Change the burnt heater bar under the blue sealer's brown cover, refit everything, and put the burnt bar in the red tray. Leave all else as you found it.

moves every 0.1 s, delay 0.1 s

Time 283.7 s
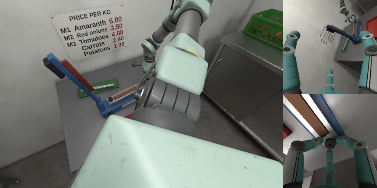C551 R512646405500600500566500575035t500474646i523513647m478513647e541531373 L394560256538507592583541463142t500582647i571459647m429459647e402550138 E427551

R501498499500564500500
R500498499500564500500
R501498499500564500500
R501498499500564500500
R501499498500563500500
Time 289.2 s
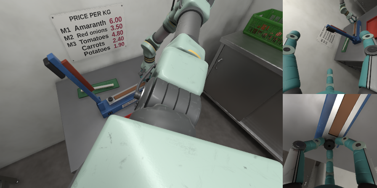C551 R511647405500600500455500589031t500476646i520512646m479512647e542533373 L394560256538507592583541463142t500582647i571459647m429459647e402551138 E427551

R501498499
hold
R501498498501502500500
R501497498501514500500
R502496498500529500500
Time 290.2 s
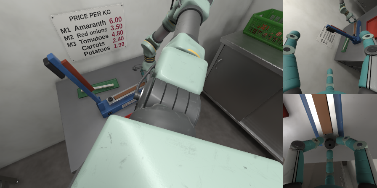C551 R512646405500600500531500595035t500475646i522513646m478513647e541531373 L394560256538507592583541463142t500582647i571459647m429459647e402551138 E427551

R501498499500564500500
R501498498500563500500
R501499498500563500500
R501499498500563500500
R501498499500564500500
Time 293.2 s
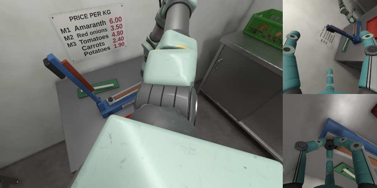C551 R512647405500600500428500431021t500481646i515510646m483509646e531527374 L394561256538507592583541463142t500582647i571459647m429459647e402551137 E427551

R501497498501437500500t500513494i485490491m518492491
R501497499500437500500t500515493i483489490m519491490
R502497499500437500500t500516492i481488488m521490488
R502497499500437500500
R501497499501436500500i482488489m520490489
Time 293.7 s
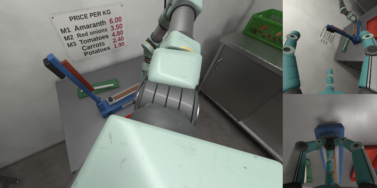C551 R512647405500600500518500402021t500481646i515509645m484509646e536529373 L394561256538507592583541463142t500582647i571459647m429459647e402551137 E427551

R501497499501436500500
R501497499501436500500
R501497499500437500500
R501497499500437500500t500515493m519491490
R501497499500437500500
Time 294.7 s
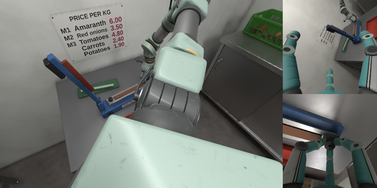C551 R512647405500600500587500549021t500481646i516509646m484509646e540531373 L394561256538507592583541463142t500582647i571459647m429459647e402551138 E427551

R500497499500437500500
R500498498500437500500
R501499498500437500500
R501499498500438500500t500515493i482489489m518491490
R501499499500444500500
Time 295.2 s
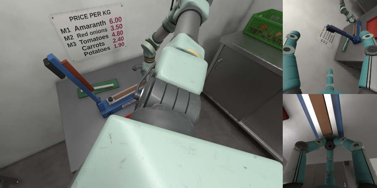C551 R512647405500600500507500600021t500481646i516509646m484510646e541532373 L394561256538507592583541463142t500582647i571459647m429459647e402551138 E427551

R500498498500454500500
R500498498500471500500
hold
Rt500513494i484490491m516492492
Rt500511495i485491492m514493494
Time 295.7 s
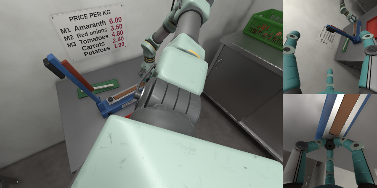C551 R512647405500600500455500590021t500482646i516509646m484510646e542532373 L394561256538507592583541463142t500582647i571459647m429459647e402551138 E427551

Rt500510495i486491493m513494494
Rt500513494i484490491m517492492
R501497499t500514493i482489489m519491490
R501495499m518491490
R501494499i483489489
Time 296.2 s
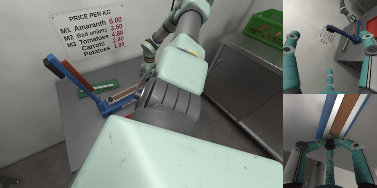C551 R512646405500600500456500590021t500482646i516510646m484510646e542532372 L394561256538507592583541463142t500582647i571459647m429459647e402551138 E427551

R500493499t500508496i488492493m512495494
R500492498
R501492499t500509496i487492493
R501494499t500511495i485492492m512494494
Rm513493494
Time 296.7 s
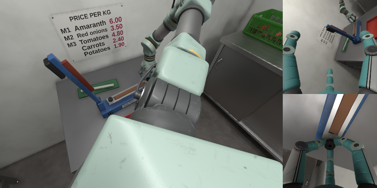C551 R512644405500600500456500590022t500481646i517509646m485510646e542531372 L394561256538507592583541463142t500582647i571459647m429459647e402551138 E427551

hold
hold
R501496499t500510496i487492493m512494494
R501494499t500509496i488493494m510495495e504500498
R502489499500505501500t500508496
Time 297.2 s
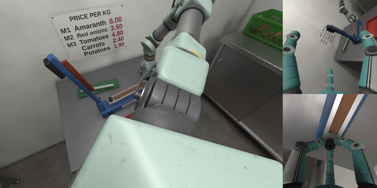C551 R512643405500600500456500590022t500481646i517509646m484510646e543530372 L394560256538507592583541463142t500582647i571459647m429459647e402551138 E427551

R503486502500512501500t500507497i489494495m509496496
R507486511500526500500m508496496
R510489521500538500500i490495495
R512498527500549500500t500507497
R513507528500555500500
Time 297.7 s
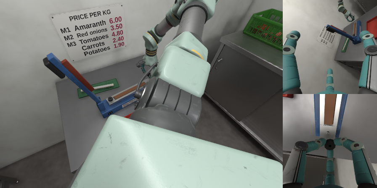C551 R514638410500600500490500599022t500481646i516510646m484510646e544528371 L394560256538507592583541463142t500582647i571459647m429459647e402550138 E427551

R513514526500559500500t500508497i488493494m510495495
R512516524500559500500t500509496i487492493m511494494
R511517522500559500500m512494494
R510518521500559500500
R510521520501560500500m511494495
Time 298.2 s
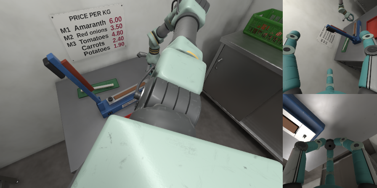C551 R519645422500600499573501568022t500481646i516509646m484510646e541538374 L394560256538507592583541463142t500582647i571459647m429459647e402550138 E427551

R510523519501559500500
R510527519500559500500
R509529518500557500500
R507530513500547500500
R505528508501535499500
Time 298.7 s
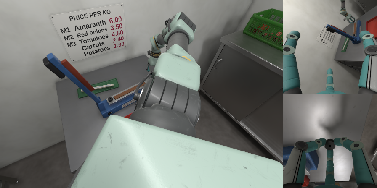C551 R523658431499600499599501483022t500481646i516509646m484510646e536555376 L394560256538507592583541463142t500582647i571459647m429459647e402550138 E427551

R503522503501519499500
R501515500501508500500t500507497i490495495m508496496
Rt500502499i496498499m503499499
R501501499500500500500t500499500i501500500m499500500
Rt500498500i502501500m498501500
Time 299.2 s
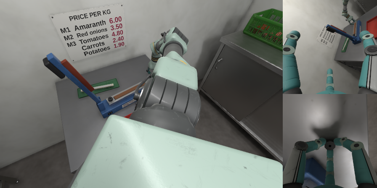C551 R524666433500600500592500460023t500480646i517510646m483510646e533567375 L394560256538507592583541463142t500582647i571459647m429459647e402550138 E427551

Rt500497500i503501500m497502500
Rt500496500i503502500m497502500
Rt500493500i506503500m494503500
Ri505503500
Rm496502500
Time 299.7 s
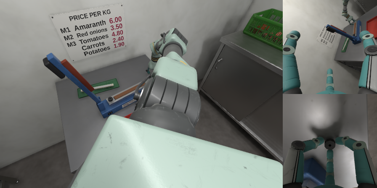C551 R524666433500600500592500460035t500474646i522512646m478513646e532568375 L394560256538507592583541463142t500582647i571459647m429459647e402550138 E427551

Ri502502500
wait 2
R501489498m499500500
R500479498500501500500t500502500i498498500m502499500
R500469497501505500500i497498499m503498499
R498465495500511500500i498499500m502499500
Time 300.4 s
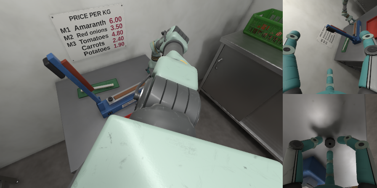C551 R524664433500600500592500460040t500472646i524514646m475514646e533564375 L394560256538507592583541463142t500582647i571459647m429459647e402550138 E427551

R491457488500520501500t500502499i497498499m503498499
R482452480499529501500t500506498i492495497m508496497
R473453471499538501500t500501500i499499500m501499500
R467459465498543501500t500504500i496497499m505497499e498447495
R462467461498547502500t500497501i505503502m496502502e484448496
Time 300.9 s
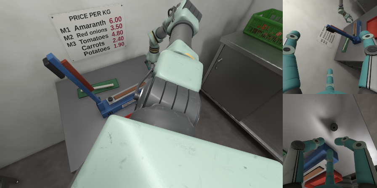C551 R518645427500600500573500432027t500477645i518510644m482511644e538543375 L394560256538507592583541463142t500582647i571459647m429459647e402550138 E427551

R459473458498550501500t500497501i504502502e474452497
R458480457497552501500t500497501e473461496
R457484456497554501500
R458487456496555502500
R457490455496556501500
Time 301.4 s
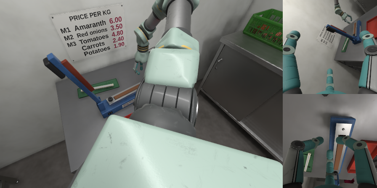C551 R497633407497600498495498400035t500474646i522513647m478512646e526519373 L394560256538507592583541463142t500582647i571459647m429459647e402550138 E427551

R456492454496557501500
R452495451495558500500
R450497449495558501500
R448500447495556500500
R449503448495551500500
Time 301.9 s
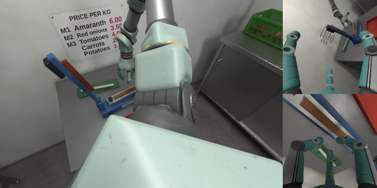C551 R478631388494600496425493434035t500474646i522513647m478513646e506510369 L394560256538507592583541463142t500582647i571459647m429459647e402550138 E427551

R455505453496541500500
R463506461497531500500
R475506472498520500500
R484505482499512500500
hold
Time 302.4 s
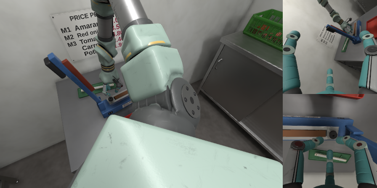C551 R459634369493600495401493489035t500474646i522513647m478513646e480507361 L394560256538507592583541463142t500582647i571459647m429459647e403550138 E427551

R498500497
hold
hold
hold
R500501500
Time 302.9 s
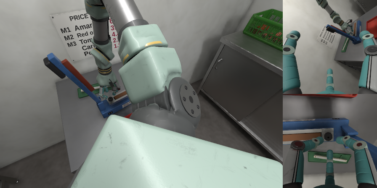C551 R457635366493600495400492494035t500474646i522513647m478513646e477508360 L394560256538507592583541463142t500582647i571459647m429459647e402550138 E427551

R500505500
R501512500500501500500
R501517500
R502521500
R501521500
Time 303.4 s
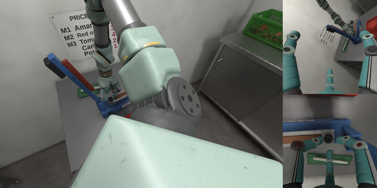C551 R457640367493600495400493495035t500474646i522513647m478513646e475512362 L394560256538507592583541463142t500582647i571459647m429459647e403550138 E427551

R501516499
R501510499
R501504499
hold
hold
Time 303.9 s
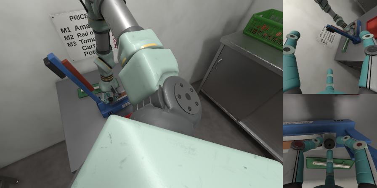C551 R457646367493600495400493495035t500474646i522513647m478513646e473518364 L394560256538507592583541463142t500582647i571459647m429459647e403550138 E427551

Rt500504500i496498500m503498500
Ri495498500
Rt500505500i495498500m504498500
Rt500504500i496498500m504498500
Rt500502500i499499500m501499500
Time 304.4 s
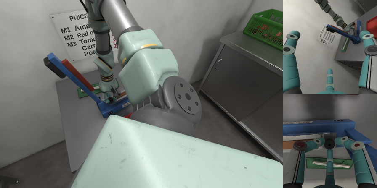C551 R457646367493600495400492495026t500479647i518510647m481511646e473518364 L394560256538507592583541463142t500582647i571459647m429459647e403550138 E427551

Rt500507497i490494495m509495496
Rt500512494i484490491m516491491
Rt500515493i481489489m519489489
Rt500513494i484491491m517490491
Rm516491491
Rt500512494
Ri485491491
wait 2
R501498498501486501500
R501498498502471502500
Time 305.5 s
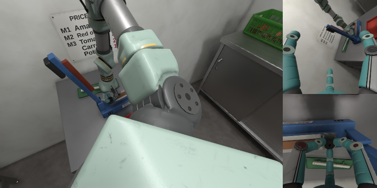C551 R457647367493600495401492491021t500481646i515509646m483509646e473518364 L394560256538507592583541463142t500582647i571459647m429459647e403550138 E427551

R501498498503456502500
R501498499504447503500
R502498499505442503500
R502498499505441503500t500513494i486490492m518491491
R502498499505441503500
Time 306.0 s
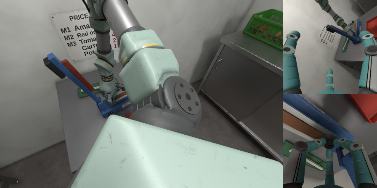C551 R457647367492600495432491428021t500481646i514510645m483509646e475518364 L394560256538507592583541463142t500582647i571459647m429459647e403550138 E427551

R501498499505441503500
R501498500505440503500
R501498500505440503500e513504508
R501498500505440503500
R501498500505441504500i487489492m518492490
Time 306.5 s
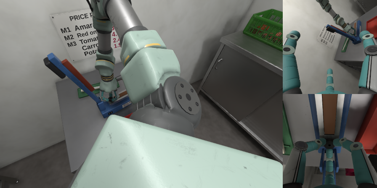C551 R457647367493600495519496402021t500481646i514509645m483509646e478519366 L394560256538507592583541463142t500582647i571459647m429459647e403550138 E427551

R501498500505441504500
R501498500505441504500t500512494i488490493m517492490
R500498500505440503500t500513494i487489493m518492490
R500498500505440503500
R500498500505440503500t500516492i485488491m521490488
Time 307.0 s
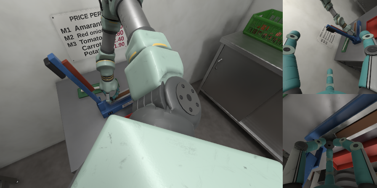C551 R457647367493600495590504457021t500480646i514509645m483509646e486522370 L394560256538507592583541463142t500582647i571459647m429459647e402551138 E427551

R500498500505440504500t500518491i482487489m523489486
R500498499505440504500t500519490i482487488m523488485
R499498499504441504500t500514493i487490492m518491490
R499498499504448503500t500505498i495496498m506497498
R499498499503457503500t500499500i501500500m499500500
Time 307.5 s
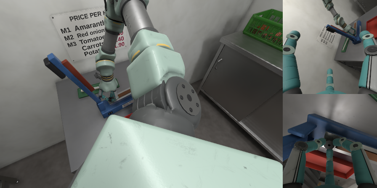C551 R457647367493600495588509548021t500480646i514509645m483509645e490523372 L394560256538507592583541463142t500582647i571459647m429459647e402551138 E427551

R500498498502473502500t500498500i502501500m498501500
Rt500497500i503501500m498502500
Rt500497500i503501500m498502500
Ri503501500m498502500
R501499499500500500500
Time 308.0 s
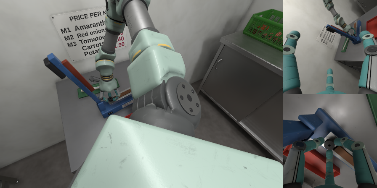C551 R456647367492600495568509573029t500476646i517511645m479511646e491524372 L394560256538507592583541463142t500582647i571459647m429459647e402551138 E427551

Ri503501500
Rt500499500i503501501
R502498498i503501501m500501501
Rt500499500i502501501
R502498498500502500500t500499500
